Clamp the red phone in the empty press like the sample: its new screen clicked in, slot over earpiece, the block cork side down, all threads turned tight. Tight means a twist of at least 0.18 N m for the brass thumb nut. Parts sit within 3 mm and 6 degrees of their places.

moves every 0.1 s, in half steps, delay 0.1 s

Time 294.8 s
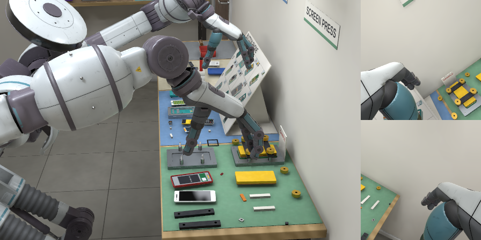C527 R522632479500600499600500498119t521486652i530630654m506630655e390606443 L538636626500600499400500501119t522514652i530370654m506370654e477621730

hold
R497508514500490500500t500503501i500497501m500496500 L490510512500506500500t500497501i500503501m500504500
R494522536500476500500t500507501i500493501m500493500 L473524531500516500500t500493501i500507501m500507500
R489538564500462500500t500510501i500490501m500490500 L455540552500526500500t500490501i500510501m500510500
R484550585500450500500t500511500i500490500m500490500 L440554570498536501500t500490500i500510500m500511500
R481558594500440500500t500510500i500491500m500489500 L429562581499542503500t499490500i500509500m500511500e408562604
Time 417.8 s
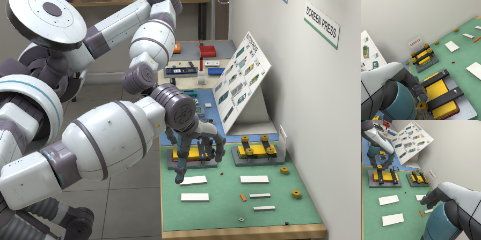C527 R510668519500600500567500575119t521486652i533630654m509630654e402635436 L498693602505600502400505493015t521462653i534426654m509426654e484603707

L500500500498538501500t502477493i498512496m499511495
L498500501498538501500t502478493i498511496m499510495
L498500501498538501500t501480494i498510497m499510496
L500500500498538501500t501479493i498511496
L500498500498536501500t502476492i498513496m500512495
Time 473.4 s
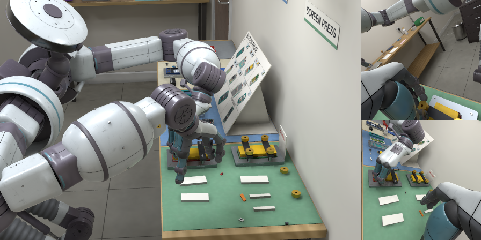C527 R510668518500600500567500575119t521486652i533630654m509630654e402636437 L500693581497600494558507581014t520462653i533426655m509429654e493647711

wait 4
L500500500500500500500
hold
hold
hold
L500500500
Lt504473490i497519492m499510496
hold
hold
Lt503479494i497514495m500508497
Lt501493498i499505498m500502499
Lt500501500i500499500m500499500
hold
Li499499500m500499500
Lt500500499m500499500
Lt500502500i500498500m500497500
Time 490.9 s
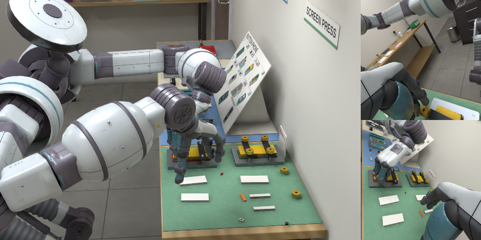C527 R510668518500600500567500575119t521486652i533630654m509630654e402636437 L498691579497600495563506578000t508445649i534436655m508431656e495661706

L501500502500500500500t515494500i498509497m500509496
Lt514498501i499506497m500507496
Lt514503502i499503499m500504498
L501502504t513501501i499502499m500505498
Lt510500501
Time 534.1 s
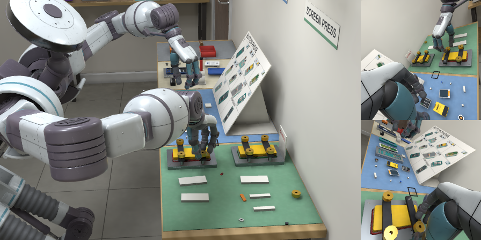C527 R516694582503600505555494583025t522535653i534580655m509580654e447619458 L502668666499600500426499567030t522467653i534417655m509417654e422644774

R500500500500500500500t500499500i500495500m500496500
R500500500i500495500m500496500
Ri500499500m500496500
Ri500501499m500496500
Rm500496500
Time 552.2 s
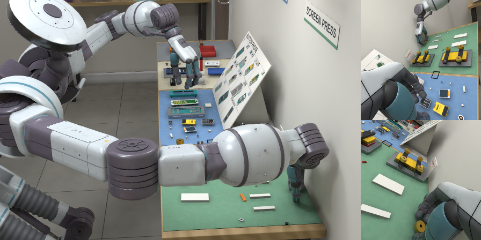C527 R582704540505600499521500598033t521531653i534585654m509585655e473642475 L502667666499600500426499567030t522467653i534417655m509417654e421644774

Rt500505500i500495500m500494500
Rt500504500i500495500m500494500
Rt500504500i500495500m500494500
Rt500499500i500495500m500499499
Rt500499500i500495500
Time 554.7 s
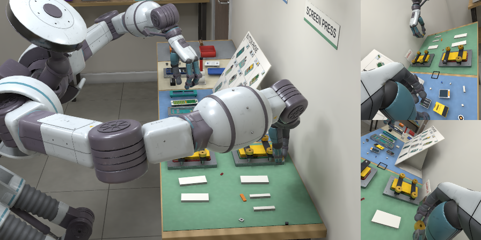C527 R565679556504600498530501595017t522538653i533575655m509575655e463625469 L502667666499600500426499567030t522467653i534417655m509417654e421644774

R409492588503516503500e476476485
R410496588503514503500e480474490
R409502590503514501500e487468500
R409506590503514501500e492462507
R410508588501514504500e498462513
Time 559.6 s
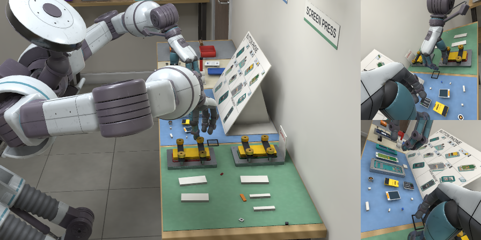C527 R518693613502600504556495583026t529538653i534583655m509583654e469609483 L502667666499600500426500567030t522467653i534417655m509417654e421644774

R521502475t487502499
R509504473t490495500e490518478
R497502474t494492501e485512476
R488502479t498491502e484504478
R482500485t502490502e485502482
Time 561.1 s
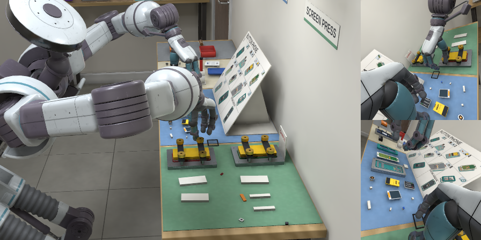C527 R517694613502600504556495583029t531534653i534583655m509583654e469609482 L502667666499600500426499567030t522467653i534417655m509417654e421644774

R527500486t492505499
R518500479t490500500
R508502474t491495501
R499502473t492491502e487516475
R487502477t495488503e486512478
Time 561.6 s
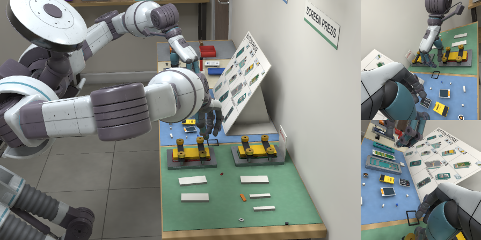C527 R521693608503600504556495583019t519545650i534583655m509583654e467611479 L502667666499600500426499567030t522467653i534417655m509417654e421644774

R481504483t499486503
R476504492t502486503
R474500503t506489502
R477500513t508494501
R484500521t509499500
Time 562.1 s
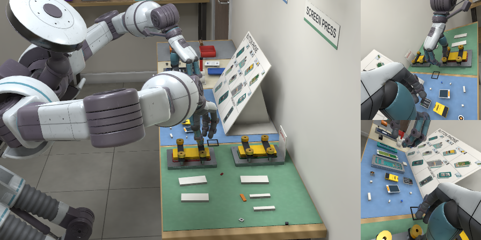C527 R516694607503600504556495583039t516525654i534583655m509583654e465610477 L502667665499600500426499568030t522467653i534417655m509417654e422644773

R492500524t508504500
R503500526t506507500
R513500523t504511499
R521500516t501513498
R526500508t497515498
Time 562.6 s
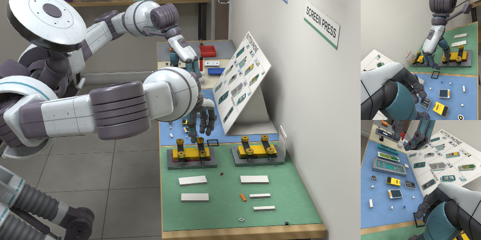C527 R516694612502600504556495583038t530525654i534583655m509583654e468609482 L502667666499600500426499567030t522467653i534417655m509417654e421644774

R529500498t494513498
R527500486t492509498
R522500477t490504499
R511502473t488498500e488512479
R499502473t489493502e488516479
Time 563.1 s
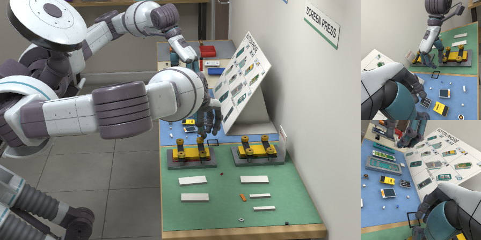C527 R521693610503600504556495583018t524545650i534583655m509583654e468610480 L502668666499600500426499567030t522467653i534417655m509417654e421644774

R488502479t491489502e486508478
R481502483t496487503
R476504492t500486503
R475502501t504488503
R477502513t507493502
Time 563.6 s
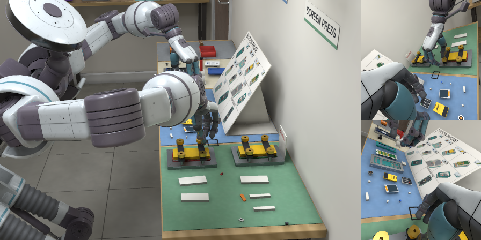C527 R517694606503600504556495583034t512529653i534583655m509583654e465611476 L502667665499600500426499568030t522467653i534417655m509417654e421644773

R482500521t509498501
R492500526t509503500
R503500526t509507499
R513500523t506511499
R521500518t502514498
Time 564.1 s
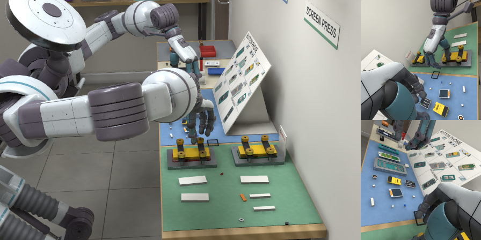C527 R515694611502600504556495583041t527522655i534583655m509583654e468609481 L502667666499600500426499567030t522467653i534417655m509417654e421644774

R526500508t497515498
R528500496t494513498
R527500486t492510498
R522500479t490504499
R511502473t489498500e488514479
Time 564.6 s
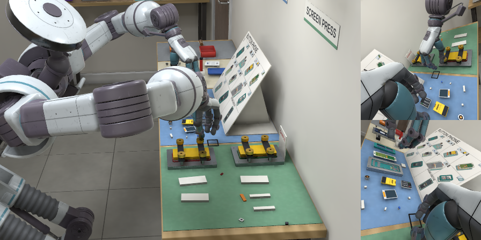C527 R520693611502600504556495583020t527543651i534583655m509583654e469609481 L502667666499600500426499567030t522467653i534417655m509417654e421644774

R499502473t490493501
R487502477t492490502
R481500483t497487503
R476500494t501486503
R474502503t504488503
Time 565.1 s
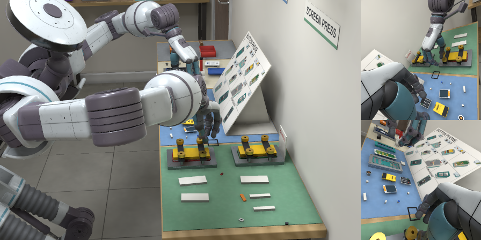C527 R518693606503600504556495583028t512535652i534583655m509583654e465610477 L502667665499600500426499567030t522467653i534417655m509417654e421644773

R477504513t508491502
R483502519t510497502
R492500524t510502501
R501500527t508507500
R513500523t506511499
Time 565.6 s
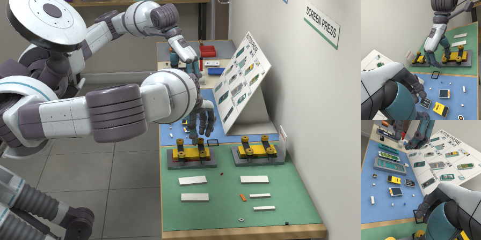C527 R514694610502600504556495583043t523520655i534583655m509583654e467609480 L502667665499600500426499567030t522467653i534417655m509417654e421644774

R521500518t502514498
R527500509t498516498e512506510
R532500501t495514498e508508505
R536500489t493510498e503512497
R534502477t490504499e496512489
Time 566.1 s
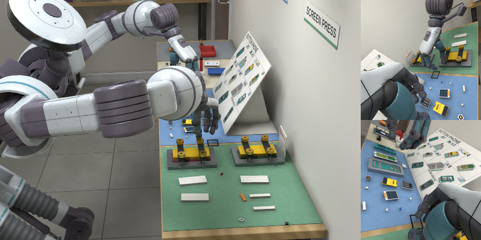C527 R521693612502600504556495583024t528539652i534583655m509583654e470610482 L502667666499600500426499567030t522467653i534417655m509417654e421644774

R519502465t491500499
R501500461t496495501
R483498466t499494501
R468498475
R461500491
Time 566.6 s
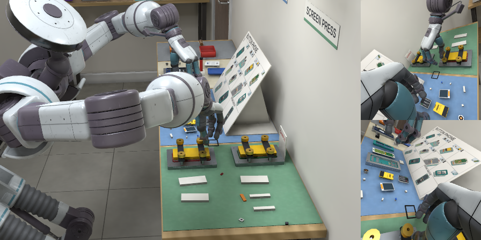C527 R520693604503600505556495583029t521534653i534583655m509583654e464611475 L502667666499600500426499567030t522467653i534417655m509417654e421644774

R460500502
R474502505
hold
hold
hold
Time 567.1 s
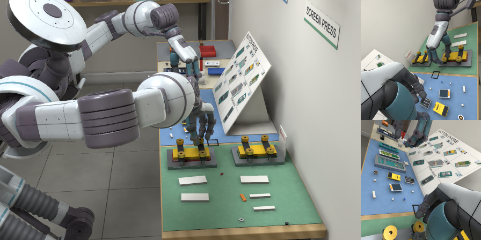C527 R514694604503600504556495583030t521533653i534583655m509583654e462610474 L502667666499600500426499567030t522467653i534417655m509417654e421644774

R500500500500478500500e504522492
R500500500500456500500e511558483
R502502499501448502500e517578483
R501502497501444502500
R502500499501440502500
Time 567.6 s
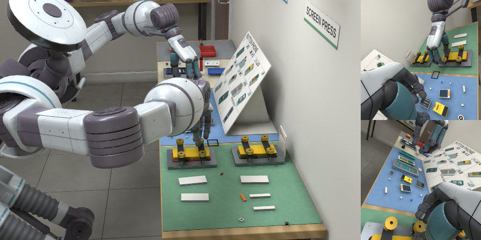C527 R514694604501600505523495597030t521533653i534583655m509583654e466623472 L502668665499600500426499567030t522467653i534417655m509417654e421644774

R501500502501436502500
R501504502501434502500i500499499e540560528
R501504502501452502500t500504500i500495499m500497500
R502504499501478502500t500505500i500495500m500496500
R500500500500494500500m500496500
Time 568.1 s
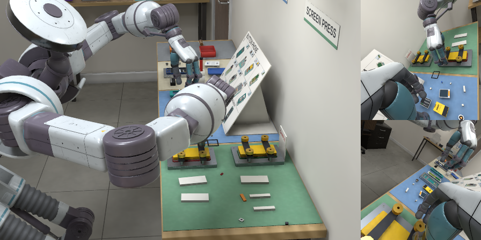C527 R514694604498600505478494597024t521536653i534579654m509581654e473635476 L502668666499600500426499567030t522467653i534417655m509417654e421644774

Rt500504500i500496500m500496500
Rt500499500i500495500m500496500
Ri500495500m500496500
R500500500i500501500m500496500
Rt501502500i500499500m500501500
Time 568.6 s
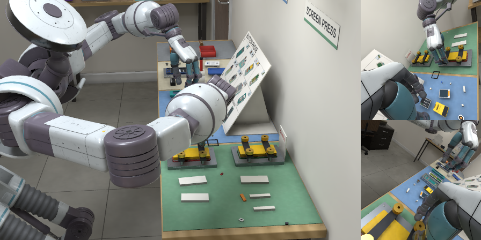C527 R514694604499600505477495597020t521536653i534576655m509575655e473635476 L502667666499600500426499567030t522467653i534417655m509417654e421644774

Rt502515497i499493498m500496498
Rt502523493i498488496m499492496
Rm499491496
Rt502521493i498488496m499490496
Rt502520494
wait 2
R500500500500510500500
R500500500500526500500
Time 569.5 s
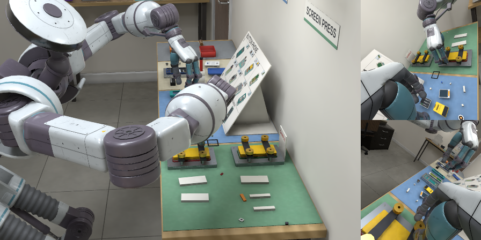C527 R514694604499600505478495597015t521539653i534575655m508574654e472634476 L502667666499600500426499567030t522467653i534417655m509417654e421644774

R500500500500536500500
R500500500500538500500t503522493i497488496
R500500500499540498500t504521493
R500500500499540498500
R501500502500538500500t504522493
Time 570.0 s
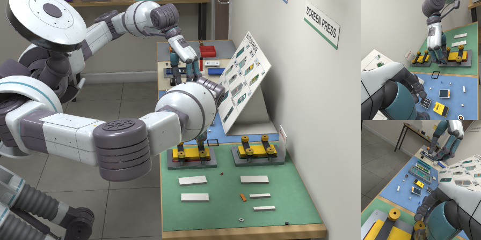C527 R514694604500600505512495599015t520539653i534574655m508574654e467625472 L502667666499600500426499567030t522467653i534417655m509417654e421644774

R503500501500538500500t504520493
R502500499499538498500
R502500499499540498500t505521494
R503498501500540500500t506523493i498487496m500490496
R503498501500540500500t506522493i498488496m500491496
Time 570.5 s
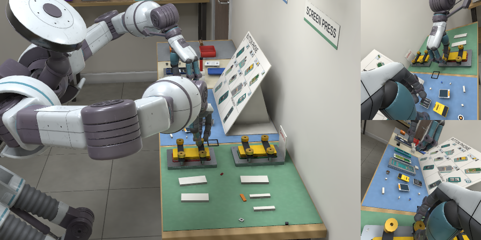C527 R514694604502600504546495588015t519539653i534574655m508574654e463612474 L502667666499600500426499567030t522467653i534417655m509417654e421644774

R500500500501540497500
R500500500499540498500t507526491i497487495m500491496
R503498501500540500500t508528490i497486494m500489495
R503498501500540500500t508529490i496485494
R502498499500532500500
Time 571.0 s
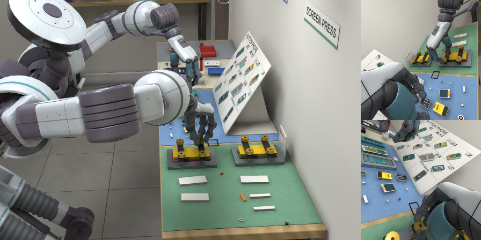C527 R514694604503600504575495566014t517539652i535573654m509573653e464607477 L502667666499600500426499567030t522467653i534417655m509417654e421644774

R502498499499522498500t510530490m499488495
R502498499499516498500
R502498499500514500500
R502498499500514500500t512530489
R502498499500514500500
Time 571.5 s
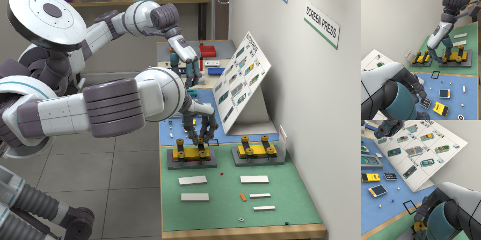C527 R514694604504600504585495552014t516539653i534573654m508574654e465606479 L502667666499600500426499567030t522467653i534417655m509417654e421644774

R502498499500514500500
R502498499498516501500
R502498499498516501500
R500498500500514500500t514530489i497485494
R500500500500496500500
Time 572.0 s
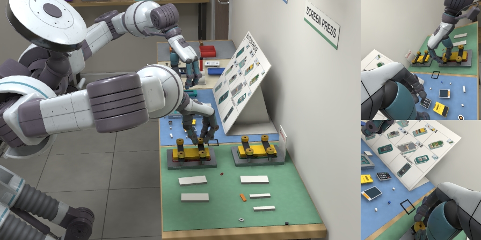C527 R514694604504600503591495541014t516540653i534573654m508574654e467605482 L502667666499600500426499567030t522467653i534417655m509417654e421644774

hold
hold
hold
hold
R501500502500510500500
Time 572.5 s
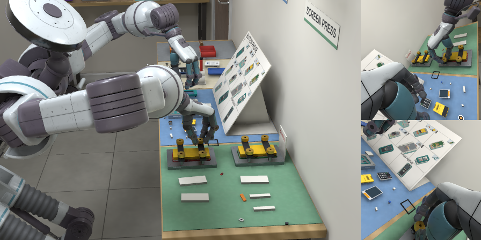C527 R514694604504600503590495544014t517540653i535573654m508574654e466605481 L502667666499600500426499567030t522467653i534417655m509417654e421644774

R501500502500516500500t514530489i496484494m499487494
R501500502500512500500
hold
Rt516530489m500488494
hold
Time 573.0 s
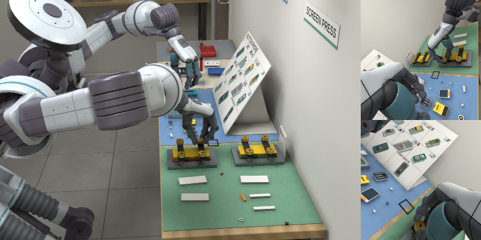C527 R514694604505600503592495538014t517540653i535573654m508573654e467604483 L502667665499600500426499567030t522467653i534417655m509417654e421644774

Rt512523493i497488496m500491496
Rt504508498i499496499m500497499
Rt499500500i500501500m499500500
Rt500499500m500501500
R500500500i500501500
Rt502500500i500501500m500501500
Rt502498500i500503500m500503500
Rt503494500i500508500m500508500
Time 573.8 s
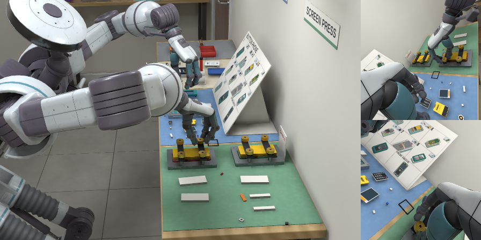C527 R514694604505600503593495537019t516537653i535576655m508576654e467604483 L502667666499600500426499567030t522467653i534417655m509417654e421644774

Rt504494500i499509500m501508500
Rt503497500i499505500m501505500
Rt502500500
hold
Rt501501500
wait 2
R500472500
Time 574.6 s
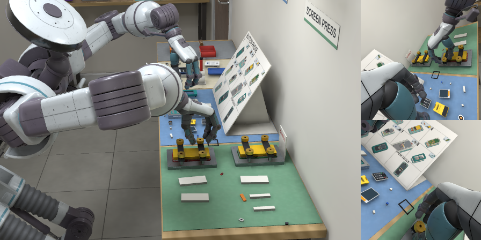C527 R514694604505600503593495537031t521532653i534584655m509583654e467604483 L502667666499600500426499567030t522467653i534417655m509417654e421644774

R501444496t500498500i500502500m500503500
R497424474500496500500t500494500i500506500m500506500e453476464
R495422444501490502500t500491500i500509500m500509500
R495444408499486503500t500489500i500510500m500510500
R495472385499484503500t500489500i500510500m500511500e402536399
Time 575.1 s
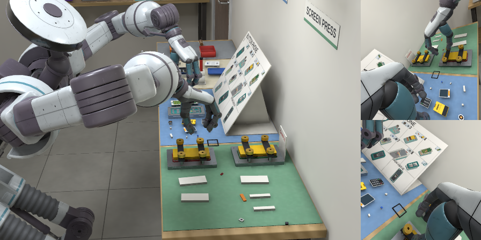C527 R513678596504600503591495542046t521525653i534591655m509591654e452600471 L502667666499600500426500567030t522467653i534417655m509417654e421644774

R496486376499482504500t500489500i499510500m500510500e399560396
R496486376499480503500m500507500e396564408
R494484379499482503500i500504500e401568421
R493484379499482503500e406570434
R494486379497482503500e412568445
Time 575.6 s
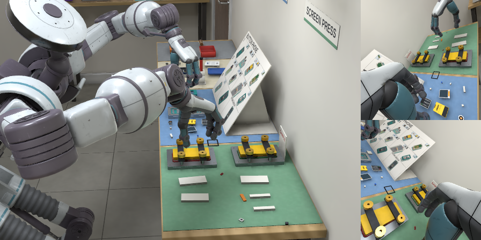C527 R512673563503600502583497556070t521513653i534603655m509603654e425618446 L502667666499600500426500567030t522467653i534417655m509417654e421644774

R496486378497482503500e420566456
R496484382497482503500
R496486389497482503500
R495488404497484503500
R497490420497488503500
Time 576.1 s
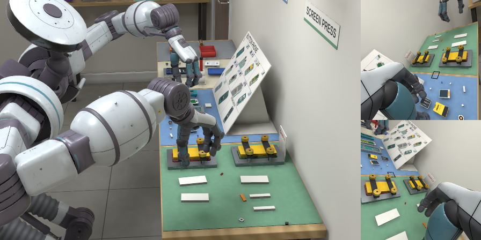C527 R511669531501600501572498569070t521513653i534603655m509603654e406633437 L502667666499600500426500567030t522467653i534417655m509417654e421644774

R500492441497492503500
R500494458499494503500
R500498477498496501500
hold
hold
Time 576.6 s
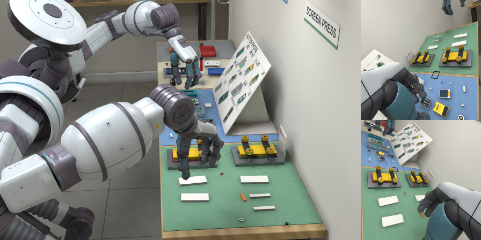C527 R510668518500600500567500574070t521513653i534603655m509603654e402637436 L502667666499600500426499567030t522467653i534417655m509417654e421644774

hold
hold
hold
hold
hold
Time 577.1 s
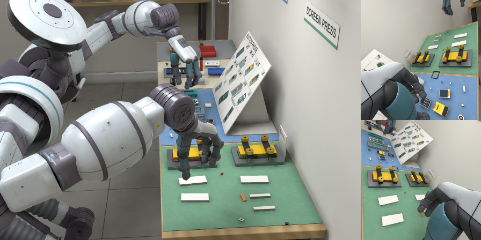C527 R510668519500600500567500574070t521513653i534603655m509603654e402636436 L502667666499600500426499567030t522467653i534417655m509417654e421644774

hold
hold
hold
hold
hold
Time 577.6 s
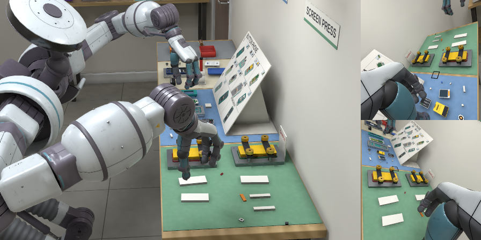C527 R510668519500600500567500574070t521513653i534603655m509603654e402636436 L502667666499600500426499567030t522467653i534417655m509417654e421644774

done
